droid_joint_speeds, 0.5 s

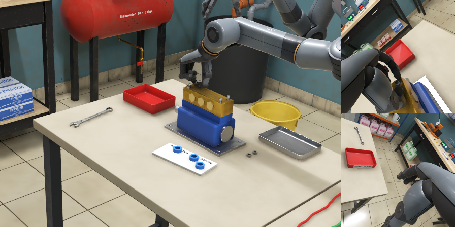R joints 10 10 -17 135 -1 -106 22, 480 -175 263, 0 0 -100, 100 0 0, 96, tips 17 -13 122, 29 106 123, 6 107 125, -18 107 121. L joints 30 57 -42 110 61 -54 0, 568 165 139, -1 1 -100, -68 73 2, 7, tips 17 -29 107, 25 -62 109, 6 -44 74, -13 -40 66. Torso joints 738. Base. Camera 634 1745 787, 0 -90 -43, -100 -3 5

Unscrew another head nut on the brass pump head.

[0.00, 0.00, -0.01, 0.01, -0.01, 0.00, 0.00, 0.00, 0.000, 0.000, 0.000, 0.000, 0.000, 0.000, 0.000, 0.000, 0.000, 0.000, 0.000, 0.000, 0.37, -0.18, -0.02, -0.57, 1.03, -0.56, -1.75, 1.00, 0.002, -0.010, -0.004, -0.001, 0.014, -0.007, 0.000, 0.000, -0.001, 0.000, 0.000, -0.003, 0.000, 0.000, 0.000, 0.000]
